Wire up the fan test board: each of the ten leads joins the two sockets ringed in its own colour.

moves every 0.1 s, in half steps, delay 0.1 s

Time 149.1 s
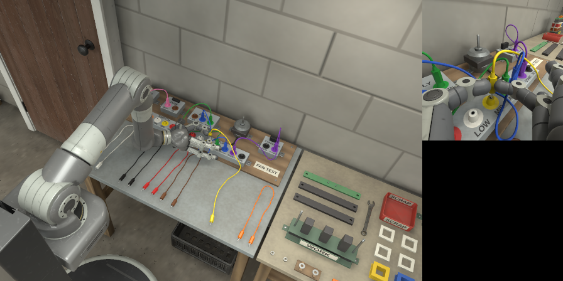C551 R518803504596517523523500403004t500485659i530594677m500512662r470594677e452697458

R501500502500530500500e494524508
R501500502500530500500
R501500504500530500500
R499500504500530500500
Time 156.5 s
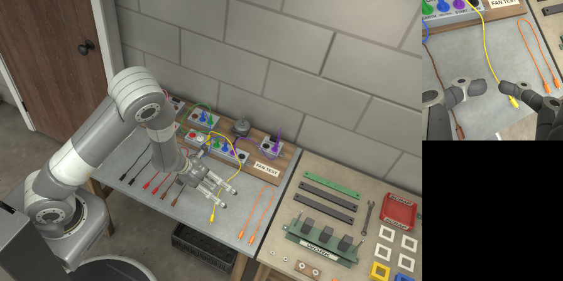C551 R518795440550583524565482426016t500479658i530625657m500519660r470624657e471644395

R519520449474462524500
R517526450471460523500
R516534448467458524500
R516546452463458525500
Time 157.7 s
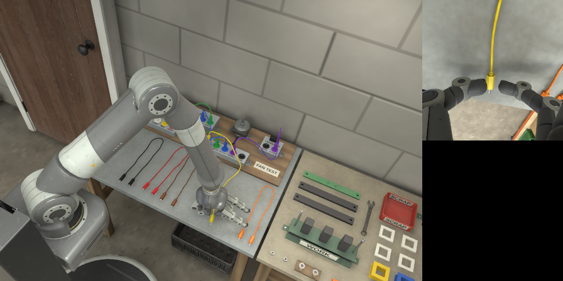C551 R523818418510599498598490483016t500479658i530625657m500519660r470624657e477658412

R501512502500502500500
R501522502
R501524502500502500500
R500518500
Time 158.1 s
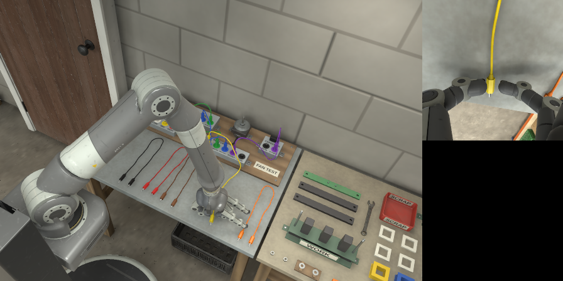C551 R524821418510599498598490482016t500479658i530625657m500519660r470624657e478660413

R498510501
R498506499
hold
R500502500
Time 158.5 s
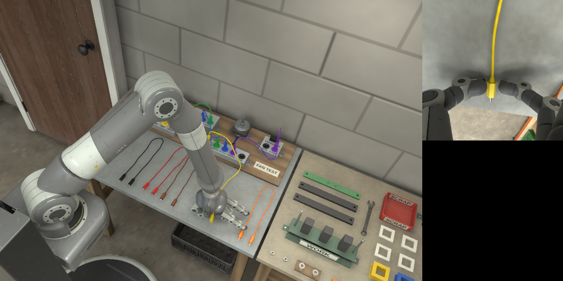C551 R524823418510599498598490481016t500479658i530625657m500519660r470624657e480663414

hold
hold
Rt500503500m500496500
Rt500504500
Rt500504500m500495500
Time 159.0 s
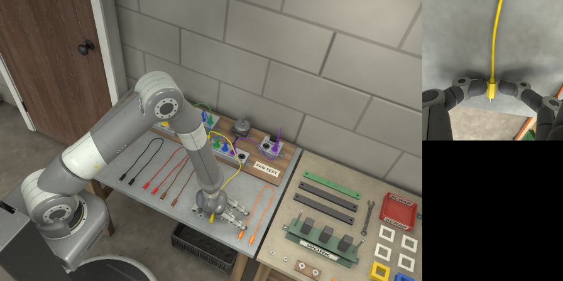C551 R524823418510599498598490481014t500480658i530625657m500517660r470624657e480663414

Rt500504500m500495500
Rt500503500m500495500
Rt500499500m500499500
Rt500501498i500497502m500496497r500499501
R500500500i500494505r500497503
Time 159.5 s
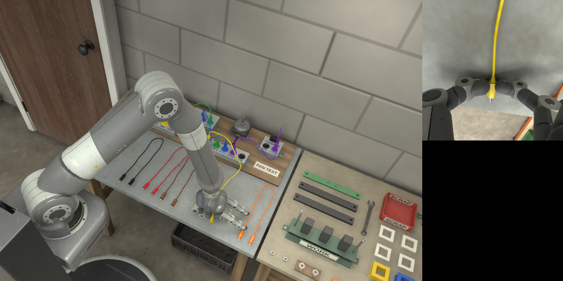C551 R524823418510599498598490481007t500483658i530625657m500514661r470624657e480663414

Rt500503499i500493506m500495498r500496504
Rt500503499r500496503
Rt500504499i500494505m500495498r500496503
Ri500495504m500494497r500498502
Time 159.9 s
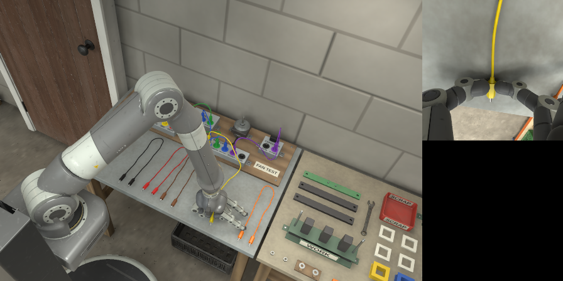C551 R524823418510599498598490481006t500483657i530618662m500513660r470620661e480663414

Rt500505498i500495503m500493496r500499500
Ri500497502m500492496
Ri500496502m500491496r500498501
R500492500t500506497i500494504m500490495r500492505
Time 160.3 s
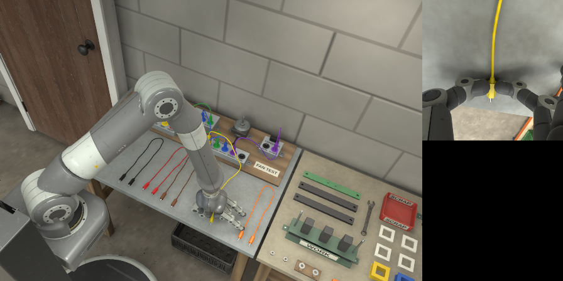C551 R524823419510599498598490481005t500484657i530612667m500513660r470615665e480663414

R500484500
R499476502t500507497i500493504m500489494r500492505
R497468505t500508496m500488493r500492505
R490446515504506493500i500495503m500487493r500492504
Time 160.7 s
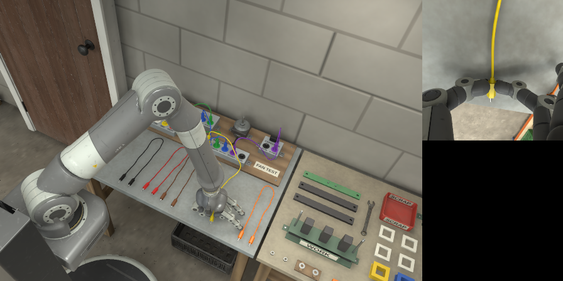C551 R523820419510599498598490481005t500484658i530606671m500512660r470608669e478660413

R481426530510512485500t500509495i500495503m500486492r500493504
R467416553515516479500i500494503r500494503
R457422575520520474500
R449438591525522470500i500496502m500485491r500496502
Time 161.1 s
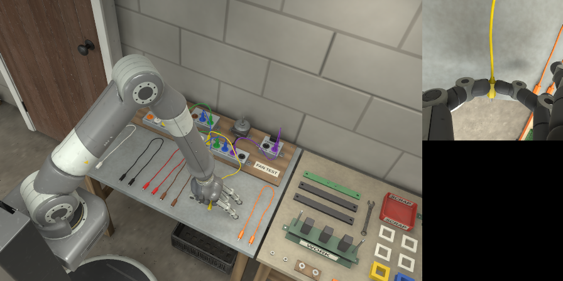C551 R520805426520598504594481473005t500484658i530600674m500513660r470599674e466648412

R445452599527522472500
R441466602527522472500
R441476606529520471500
R442484606530518473500
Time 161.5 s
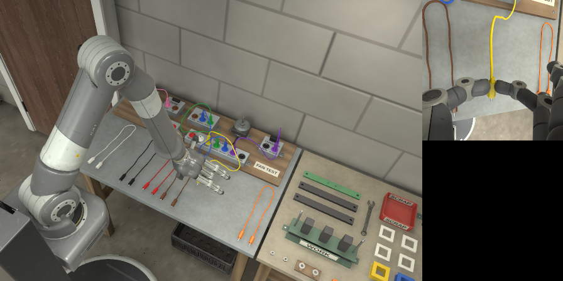C551 R509793447543589517582469452005t500484658i530596676m500513660r470596676e450640417

R444490603532516474500
R444494603534514474500
R442498604534512474500
R441500608536512473500
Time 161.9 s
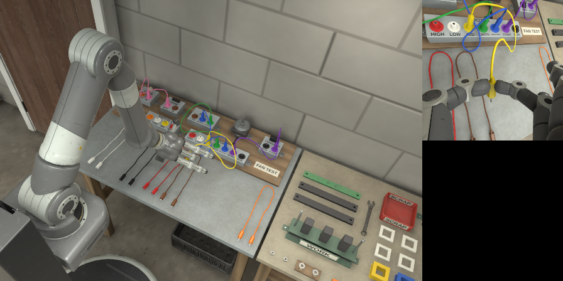C551 R497790470562573529568467435005t500484658i530596676m500513660r470596676e442644429

R441502608539512475500
R442506610540510474500
R442508612543510475500
R443512614546508479500
